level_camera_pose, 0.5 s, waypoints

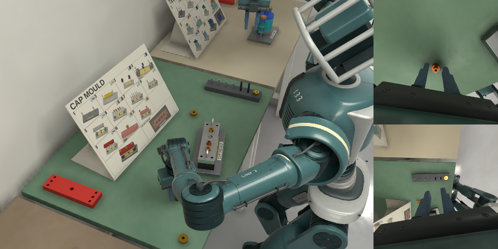R 248 745 1362, 0 100 0, 99 0 -16, 24. L -22 1022 785, 0 100 0, 94 0 35, 32. Base. Camera 1046, 0 68 74, 100 -1 0
R562686591500600500599500484024 L494756446500600500594500535032 B500500500

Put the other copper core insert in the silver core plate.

L494755446500600500594500535000 B499500500
